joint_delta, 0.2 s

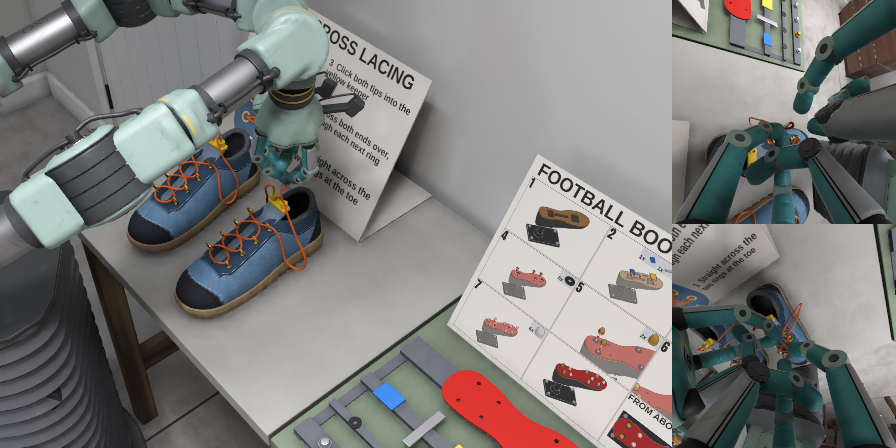R joints 119 -3 -113 38 -82 116 -66, 588 17 235, -5 18 -98, -42 -90 -14, 21, tips 0 28 101, 12 7 147, -12 7 146. L joints 110 27 -103 67 -58 81 -100, 590 37 207, -5 -70 -71, -31 -67 68, 13, tips 0 -28 102, 5 -6 145, -5 -6 145. Torso joints 199. Base. Camera 533 -887 1000, 10 71 -70, 99 -14 0

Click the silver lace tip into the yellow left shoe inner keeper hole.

R500500500501500500501499t500500500i499500500m500500500 L504492495492494514490496t500500499i495511492m507512492 B500500500
